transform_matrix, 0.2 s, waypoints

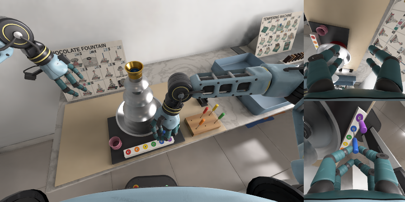R 299 -45 174, -26 21 -94, -72 -70 4, 7, tips 19 -9 130, 19 14 130, -19 4 130, -19 -6 130. L 483 280 279, 11 -23 -97, 91 42 0, 65, tips 18 40 131, 19 -41 131, -19 -40 131, -19 40 131. Base. Head -3 54. Camera 127 -2 638, 59 -3 -81, -5 -100 0
right matrix: 0.648 -0.716 -0.260 0.299 -0.686 -0.697 0.211 -0.045 -0.332 0.042 -0.942 0.174; gripper: 0.007; thumb: 0.019 -0.009 0.130; index: 0.019 0.014 0.130; middle: -0.019 0.004 0.130; ring: -0.019 -0.006 0.130
left matrix: -0.406 0.907 0.107 0.483 0.877 0.420 -0.234 0.280 -0.257 -0.001 -0.966 0.279; gripper: 0.065; thumb: 0.018 0.040 0.131; index: 0.019 -0.041 0.131; middle: -0.019 -0.040 0.131; ring: -0.019 0.040 0.131
base: 0.000 0.000 0.000
head: -0.047 0.941

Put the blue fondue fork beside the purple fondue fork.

right matrix: 0.648 -0.716 -0.259 0.299 -0.686 -0.696 0.211 -0.045 -0.331 0.041 -0.943 0.167; gripper: 0.000; thumb: 0.019 0.002 0.125; index: 0.019 -0.004 0.123; middle: -0.019 -0.014 0.120; ring: -0.019 0.011 0.121
left matrix: -0.407 0.907 0.105 0.483 0.877 0.420 -0.234 0.280 -0.256 -0.003 -0.967 0.279
head: -0.049 0.941
